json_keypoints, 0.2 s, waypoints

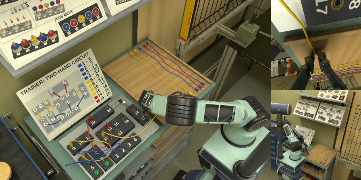R 408 38 35, 4 -53 -85, 100 8 0, 13. Base. Camera -25 697 1208, 42 -44 -80, -71 -71 1
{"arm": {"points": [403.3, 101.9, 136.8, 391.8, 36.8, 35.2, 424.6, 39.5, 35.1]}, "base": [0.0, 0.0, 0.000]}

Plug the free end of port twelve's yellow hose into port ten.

{"arm": {"points": [403.6, 105.6, 161.5, 398.9, 42.3, 59.2, 418.8, 43.9, 59.2]}, "base": [0.1, 0.1, 0.000]}
